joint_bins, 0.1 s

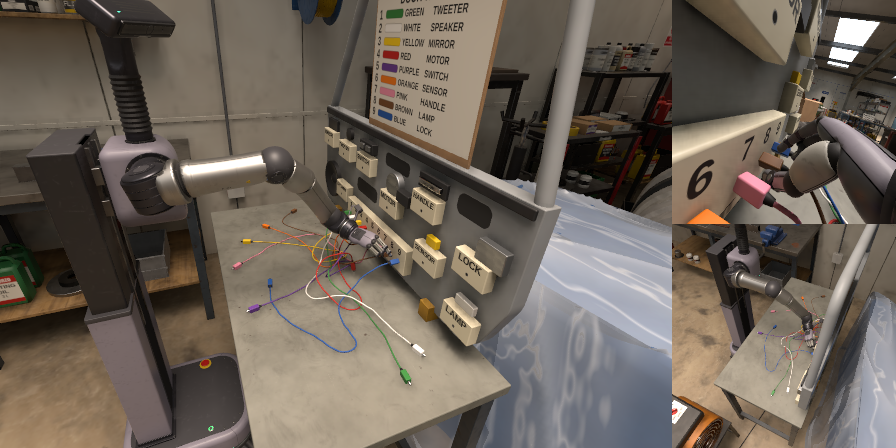R joints 103 9 23 73 59 76 -3, 650 -248 112, 64 -34 -69, 0 -90 44, 17, tips 12 19 104, 13 60 106, 6 37 60, -9 34 54. Torso joints 808. Base. Camera 177 -981 673, 34 81 -48, 93 -37 3

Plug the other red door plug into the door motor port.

130 128 128 132 128 129 129 32 128 135 126 129 123 126 128 128 128 128 128 128 128 128 128 128
